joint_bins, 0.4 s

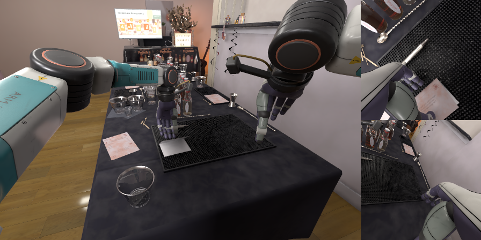R joints 119 24 -87 105 -109 89 -100, 573 14 203, 0 0 -100, 100 0 0, 93, tips 15 -10 122, 21 103 119, 4 105 123, -13 105 119, -28 101 98. L joints -65 143 59 55 116 -82 54, 649 296 50, -50 -46 -74, -54 -50 68, 58, tips 15 -12 122, 21 -84 123, 4 -84 123, -13 -84 120, -28 -85 105. Torso joints 211. Camera 183 40 402, 79 39 -48, 44 -90 0

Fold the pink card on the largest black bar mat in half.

128 128 128 128 128 128 128 255 128 128 128 128 128 128 128 128 128 128 128 128 128 128 128 134 129 123 131 117 139 133 158 128 128 128 128 128 128 128 128 128 128 128 128 128 128 128 128
